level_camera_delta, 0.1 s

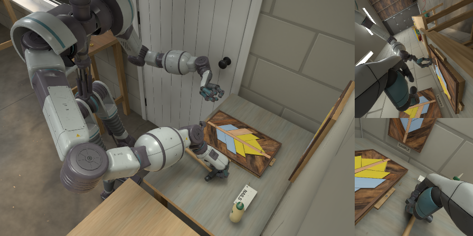R 207 1017 639, 11 99 8, 83 -5 -56, 9, tips 35 42 152, 33 73 154, 8 71 153. L 245 901 999, 72 13 -69, 67 15 73, 6, tips 24 -39 133, 26 -77 135, 9 -54 92. Base. Camera 1897, 2 73 69, 100 -3 0

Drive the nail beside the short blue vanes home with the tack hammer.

R500502500500500500491t499504499i500499500m500499500 L500500500t500500500i500500500m500500500 B500500500
